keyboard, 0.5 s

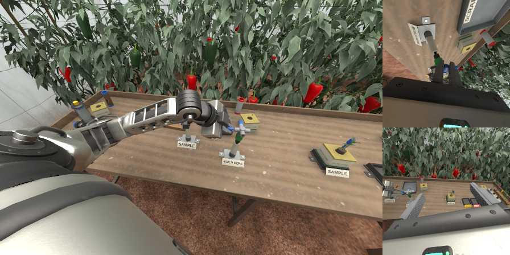R 381 -2 -21, 30 29 91, 92 -35 -19, 110. L 133 326 334, 66 68 30, 15 -51 85, 13. Base. Head 32 44. Camera 489, 0 69 72, 100 0 0

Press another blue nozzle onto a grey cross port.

L> d21 s6 x13 B 0 0 0.1
